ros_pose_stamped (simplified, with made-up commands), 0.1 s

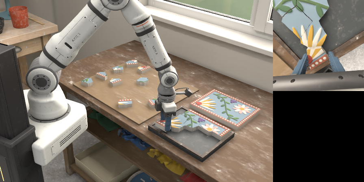R 310 -391 53, 0 0 -100, -75 -66 0, 51. Base. Camera -742 -825 873, 76 41 -51, 48 -88 1
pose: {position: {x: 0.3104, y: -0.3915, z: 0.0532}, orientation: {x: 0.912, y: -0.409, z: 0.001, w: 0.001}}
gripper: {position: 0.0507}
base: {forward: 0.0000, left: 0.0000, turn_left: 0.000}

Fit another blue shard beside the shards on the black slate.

pose: {position: {x: 0.3105, y: -0.3915, z: 0.0481}, orientation: {x: 0.912, y: -0.409, z: 0.001, w: 0.001}}
gripper: {position: 0.0404}
